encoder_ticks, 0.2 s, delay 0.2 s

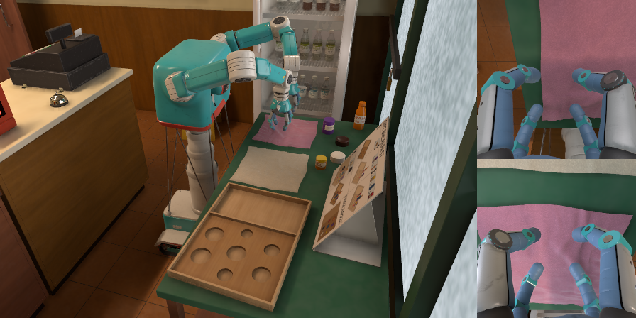R joints 115 46 -107 106 111 -63 -59, 432 -122 79, 0 -1 -100, -66 75 -1, 51, tips 0 -32 123, 32 0 123, 0 32 123, -32 0 123. L joints 105 39 -94 98 -75 73 28, 443 74 73, 0 0 -100, 67 -75 0, 52, tips 0 32 123, 33 0 123, 0 -33 123, -33 0 123. Torso joints 347. Base. Camera 629 -1520 841, -22 80 -55, 97 25 -3
3354,2570,831,3260,3309,1334,1381,51,0,-32,123,32,0,123,0,32,123,-32,0,123,3247,2490,981,3168,1192,2873,2372,52,0,32,123,33,0,123,0,-33,123,-33,0,123,347,0,0,2048

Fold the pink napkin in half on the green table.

3345,2561,808,3289,3240,1376,1435,52,0,-33,123,33,0,123,0,33,123,-33,0,123,3240,2480,962,3195,1137,2836,2419,52,0,32,123,32,0,123,0,-33,123,-32,0,123,347,0,0,2048
